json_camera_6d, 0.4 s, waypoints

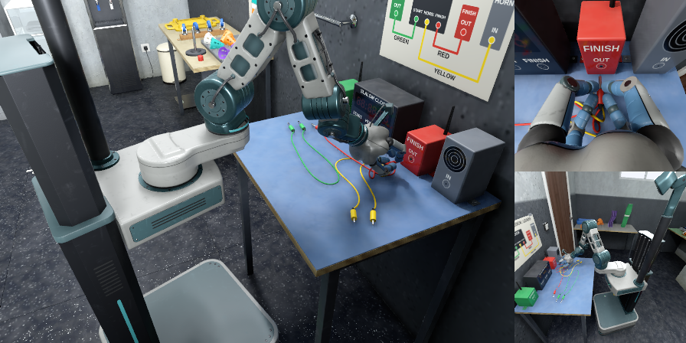R 368 -35 981, 73 33 59, -14 93 -35, 16, tips 0 -16 157, 16 0 158, 0 18 158, -18 0 158. Base. Camera 614, -4 -81 -58
{"arm": {"position": [0.368, -0.035, 0.981], "rotation": [0.667, -0.173, -0.724, -0.138, 0.927, -0.349], "gripper": 0.016, "thumb": [0.000, -0.016, 0.157], "index": [0.016, 0.000, 0.158], "middle": [0.000, 0.018, 0.158], "ring": [-0.018, 0.000, 0.158]}, "base": [0.000, 0.000, 0.000]}

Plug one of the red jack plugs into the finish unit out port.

{"arm": {"position": [0.371, -0.035, 0.981], "rotation": [0.667, -0.175, -0.724, -0.137, 0.927, -0.350], "gripper": 0.001, "thumb": [0.000, -0.016, 0.157], "index": [0.017, 0.000, 0.157], "middle": [0.000, -0.003, 0.146], "ring": [0.000, 0.000, 0.148]}, "base": [0.000, 0.000, 0.000]}
